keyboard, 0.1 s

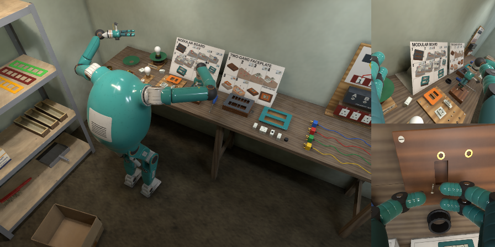R 95 1303 1529, -4 100 3, -87 -5 49, 18, tips 0 -18 129, 12 17 130, -12 17 131. L -394 978 1822, 98 7 16, 18 -35 -92, 126, tips 0 75 145, 12 -74 147, -12 -74 147. Base. Camera 2171, 0 73 68, 100 0 0

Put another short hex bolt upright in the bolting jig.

R> a1 f2 s1 q1 x5 thumb 0 5 0 index 0 -4 0 middle 0 -4 0
